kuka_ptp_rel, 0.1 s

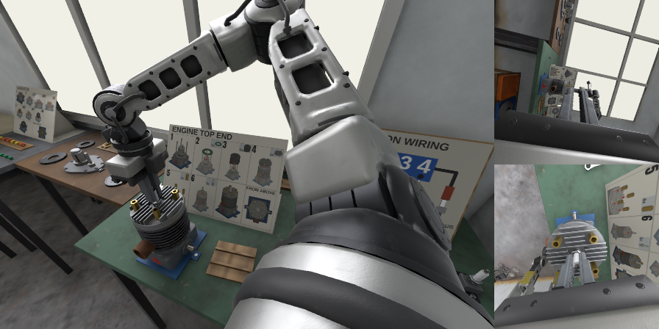R joints -45 138 37 105 -62 65 27, 437 -251 218, 0 0 -100, 24 -97 0, 11. L joints 14 46 -2 84 -47 72 9, 480 269 220, 36 -93 0, 0 0 100, 13. Torso joints 485. Base. Head -60 34. Camera 84 -77 526, 41 -72 -57, -87 -50 0

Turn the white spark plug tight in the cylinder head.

R: PTP_REL {A1 0.32, A2 0.34, A3 -0.49, A4 -0.01, A5 0.40, A6 -0.30, A7 11.62}
R: GRIP(0.0)
